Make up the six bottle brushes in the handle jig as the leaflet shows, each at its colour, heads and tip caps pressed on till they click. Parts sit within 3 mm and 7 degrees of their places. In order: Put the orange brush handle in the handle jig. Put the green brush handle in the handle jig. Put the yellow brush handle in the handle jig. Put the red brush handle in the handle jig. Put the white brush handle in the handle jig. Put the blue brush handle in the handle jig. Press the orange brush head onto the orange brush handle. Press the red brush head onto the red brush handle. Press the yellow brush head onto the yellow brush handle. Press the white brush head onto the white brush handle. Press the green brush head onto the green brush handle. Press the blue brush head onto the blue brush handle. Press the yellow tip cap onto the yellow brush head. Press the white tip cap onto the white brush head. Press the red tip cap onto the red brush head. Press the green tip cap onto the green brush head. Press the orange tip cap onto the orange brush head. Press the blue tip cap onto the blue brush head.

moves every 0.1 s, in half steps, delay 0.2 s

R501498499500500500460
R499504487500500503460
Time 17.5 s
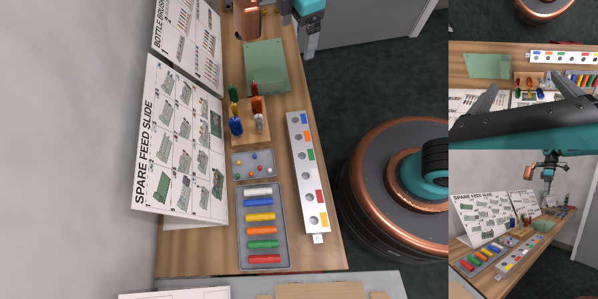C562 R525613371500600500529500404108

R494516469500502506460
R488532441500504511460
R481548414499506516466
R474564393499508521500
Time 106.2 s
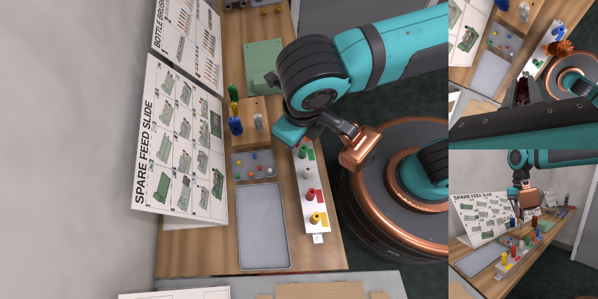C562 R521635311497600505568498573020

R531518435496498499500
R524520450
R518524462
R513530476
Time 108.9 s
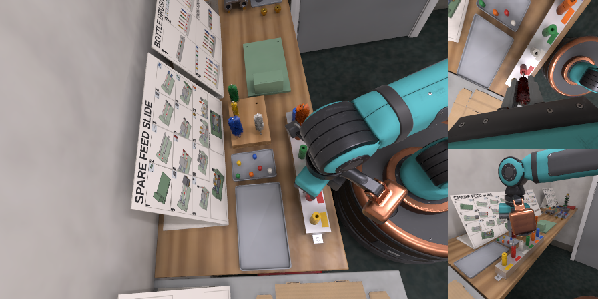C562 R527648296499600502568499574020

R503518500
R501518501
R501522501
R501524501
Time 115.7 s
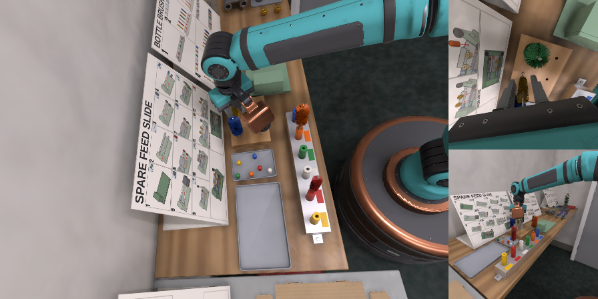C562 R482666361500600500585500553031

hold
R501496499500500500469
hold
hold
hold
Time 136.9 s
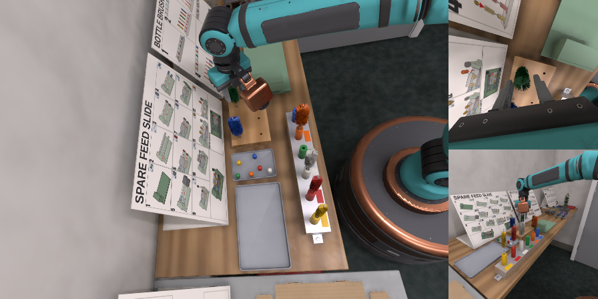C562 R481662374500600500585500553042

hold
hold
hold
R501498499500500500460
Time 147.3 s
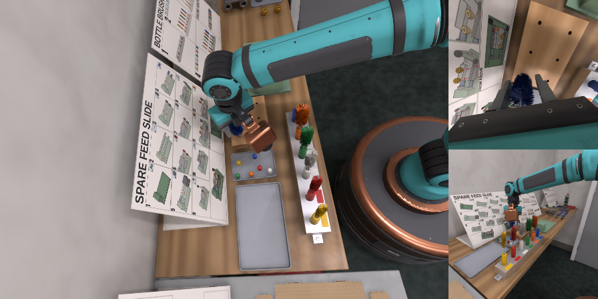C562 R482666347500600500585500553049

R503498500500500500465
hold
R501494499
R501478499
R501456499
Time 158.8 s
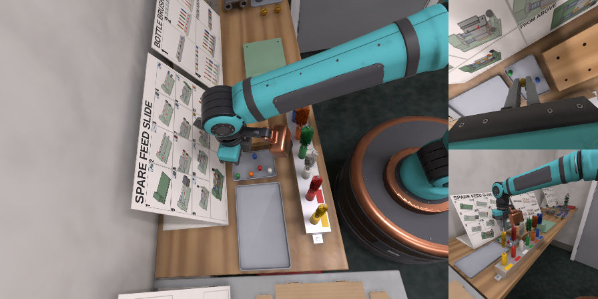C562 R484663322503600499522500598012

R594404411
R601410406500498500500
R604418406500500503500
R604424406501500504500
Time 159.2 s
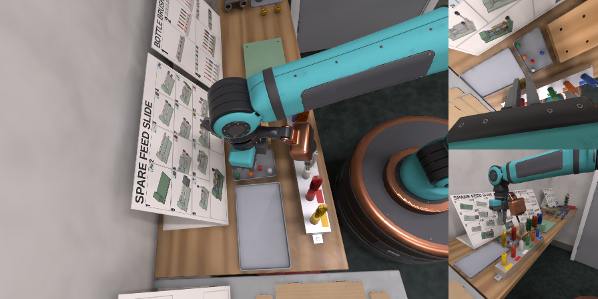C562 R500644307506600498521500598012

R597430411500502506500
R586438419500502506500
R573450432500502506500
R559462446
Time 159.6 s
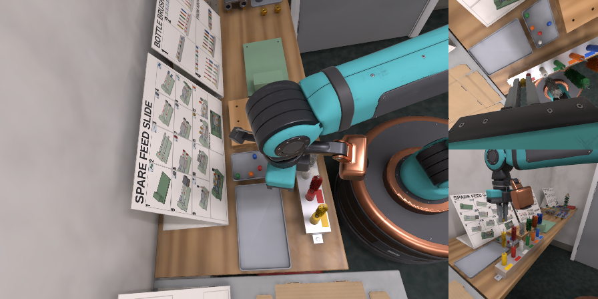C562 R516632291503600499522500598012

R548474455500500503500
R539484463500500503500
R532498470
R523514480
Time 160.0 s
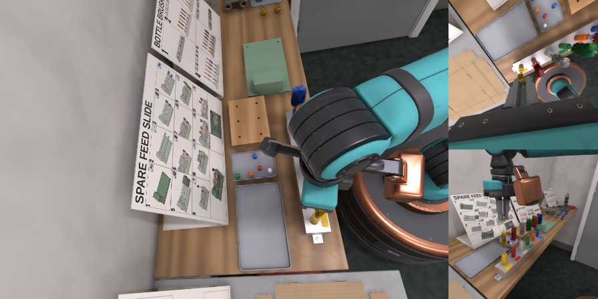C562 R524627284501600500522500598012

R514524489
hold
hold
hold
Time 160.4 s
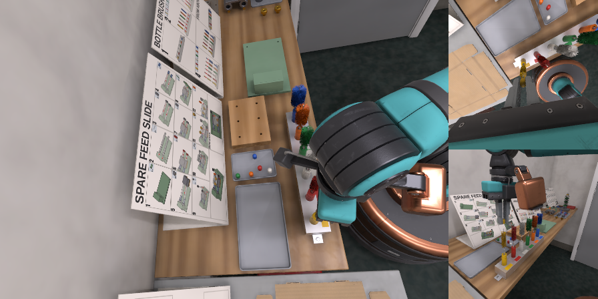C562 R528630280500600500522500598012

hold
hold
hold
R501500501
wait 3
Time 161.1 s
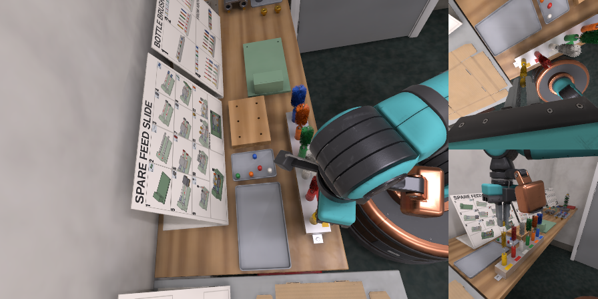C562 R528630280500600500522500598012

hold
R503500503501500501500
R504504501503500500500
R504510501
R503512500
R501512501
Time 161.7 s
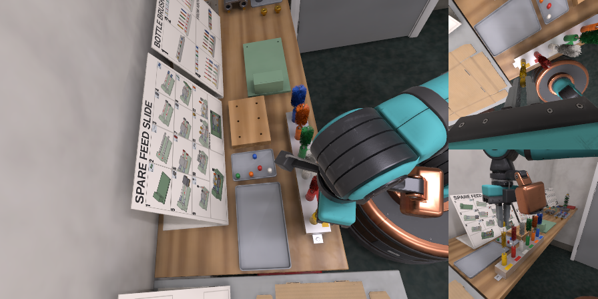C562 R528631280500600501522499598012

R500512500
R499512501
R499512501
R499512501
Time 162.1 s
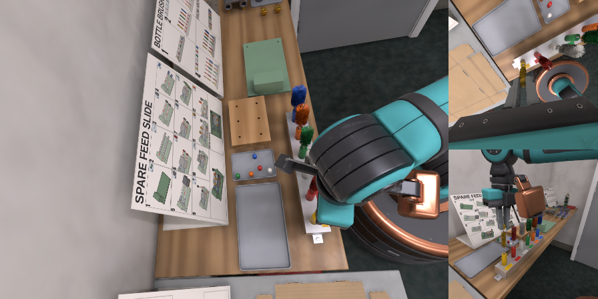C562 R528634280501600501522499598012

R500512503
R501514501
R501518501
R501520501
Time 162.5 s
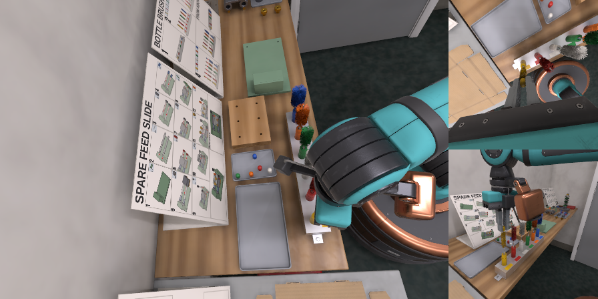C562 R528635280500600501522499598012

hold
R500498500
hold
hold
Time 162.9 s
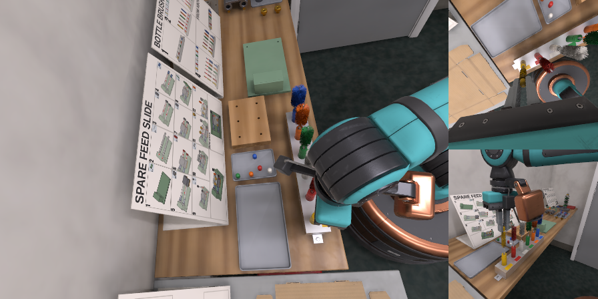C562 R527635280500600501522499598012

R504498501
hold
hold
hold
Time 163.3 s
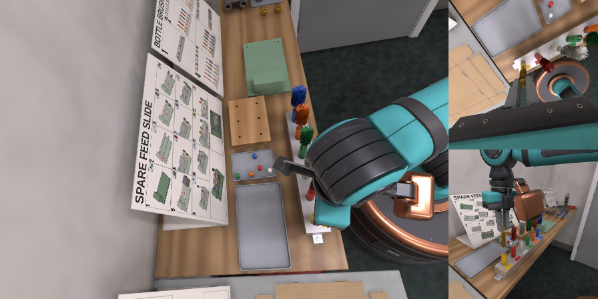C562 R528635280500600501522499598012

R501498501500500500510
R501498501500500500509
hold
hold
R503492500
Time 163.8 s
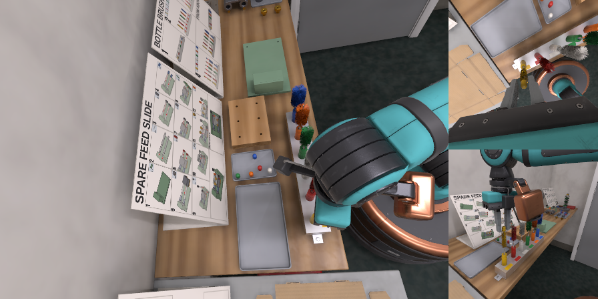C562 R528635280501600501522499598021

R503478500
R501464501500502500500
R499456504499504501500
R493460510499508501500
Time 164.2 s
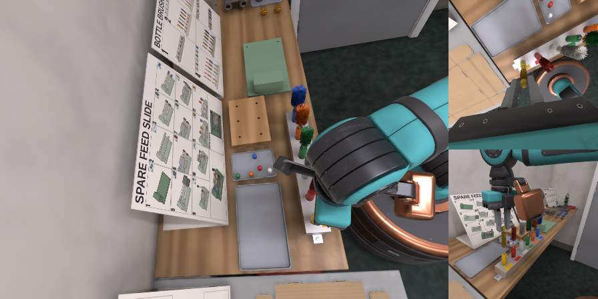C562 R528634280501600501522499598021

R487474516497514500500
R480490523499522499500
R476504530499528499500
R470516538499536499500
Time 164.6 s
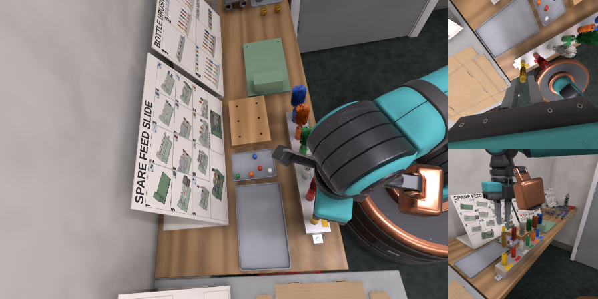C562 R526628283501600500529500596021

R462528550496548499500
R455540560494560497500
R452552568494572497500
R452560574494578494500
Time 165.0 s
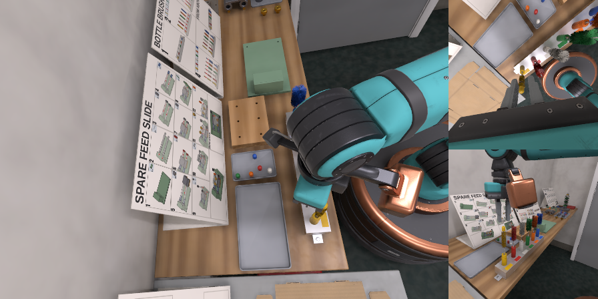C562 R520631289501600498549501587021

R456568575496582493500
R461574574497582492500
R465580572500582494500
R469584568504582496500
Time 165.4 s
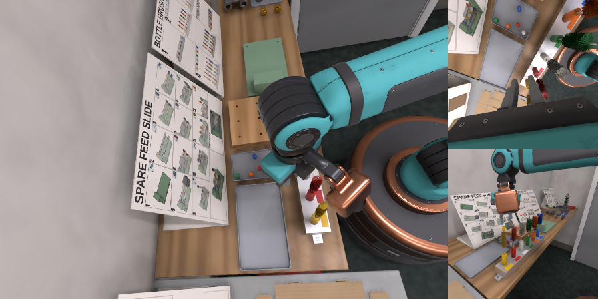C562 R512642301504600494583501556021

R473590561507578499500
R478590551510572501500
R483582542511560503500
R487570533510550504500
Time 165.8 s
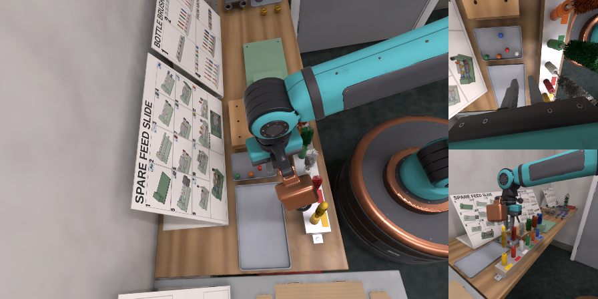C562 R506659313503600494600497506021

R492554525510538504500
R496538516507528504500
R500518508
hold
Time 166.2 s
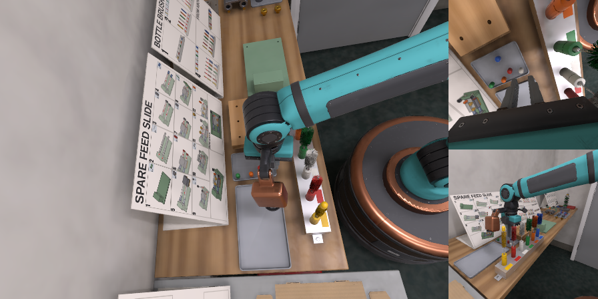C562 R504670318501600499598499480021

hold
hold
hold
R501514499
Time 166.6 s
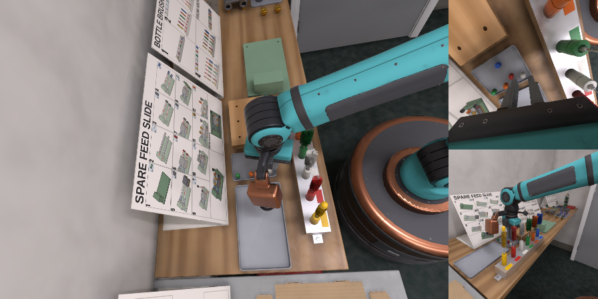C562 R504671318500600500597500477021

R501528499
R501540499
R501538499
R501532499
R500522500
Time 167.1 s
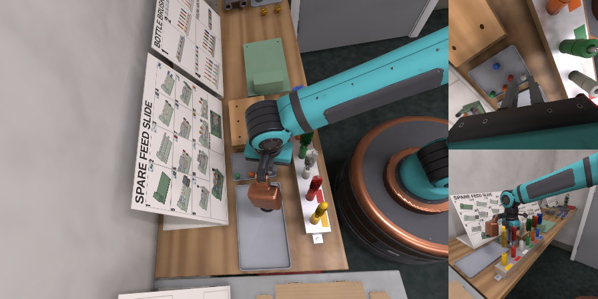C562 R503676318500600500597500478021

R501512501
hold
R503500500
hold
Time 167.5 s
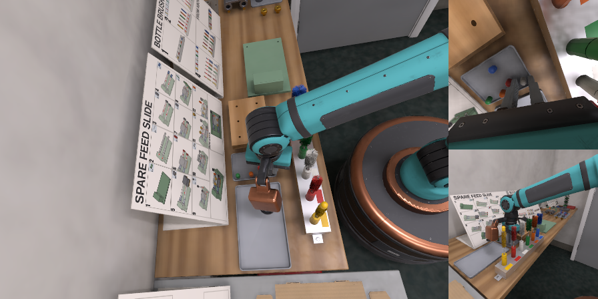C562 R503680318500600500597500478021

hold
R501498499500500500479
hold
hold
hold
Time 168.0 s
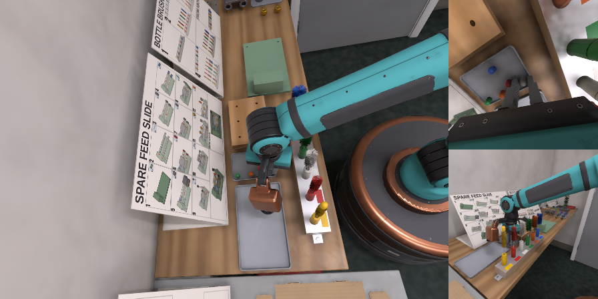C562 R503680318500600500597500478012

R501488501
R501468501
R503444500
R506422497
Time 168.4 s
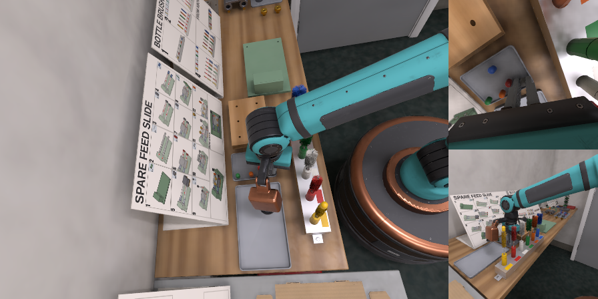C562 R503678318500600500597500478012

R513406496
R523390491
R534376489
R545366483
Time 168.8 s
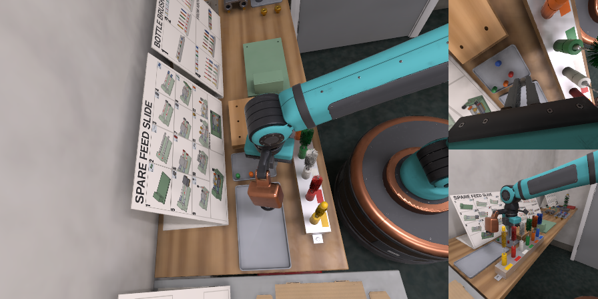C562 R505664318500600500597500478012

R552366481
R556374480
R556390483
R555410484
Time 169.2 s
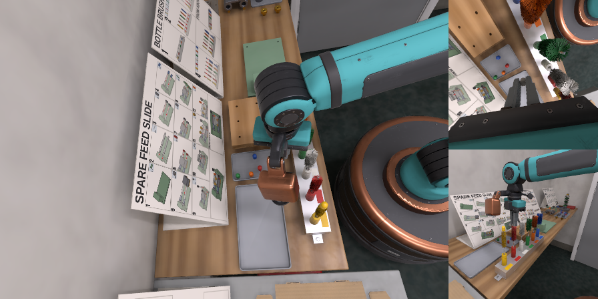C562 R514639314500600500597500478012

R551430486
R544448487
R540464489
R535480490
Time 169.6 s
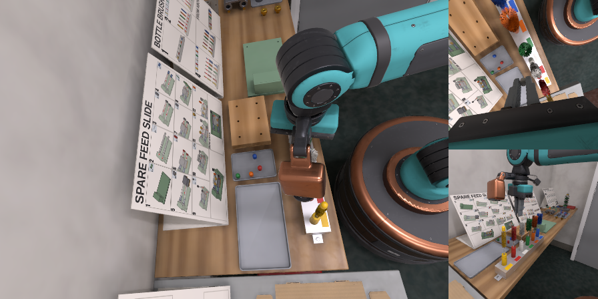C562 R521628312500600500597500478012

R531496491
R523514494
R513522499
R506516500
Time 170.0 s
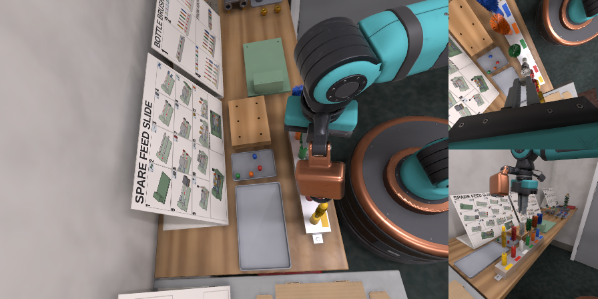C562 R526627311500600500597500478012

hold
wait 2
R503500500
R504502501
R504506501
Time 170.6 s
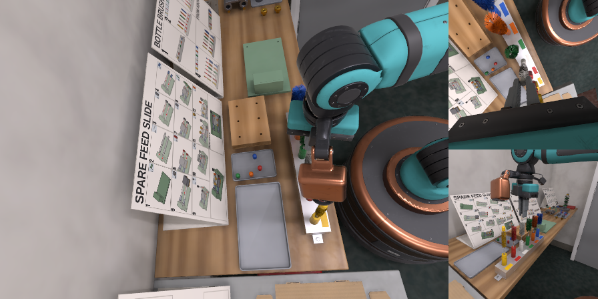C562 R527629311500600500597500478012

R504508501
R503512500
R503512500
R501512499
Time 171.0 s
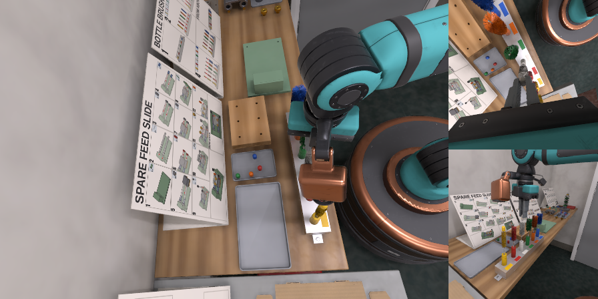C562 R527631311500600500597500478012

R499512499
R499512499
R499512499
R500512500
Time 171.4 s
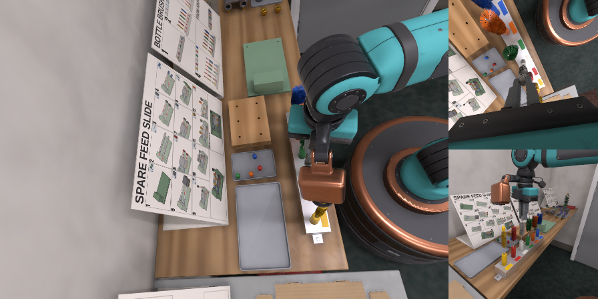C562 R527633310500600500597500478012

R501516501
R501518501
hold
R500498500
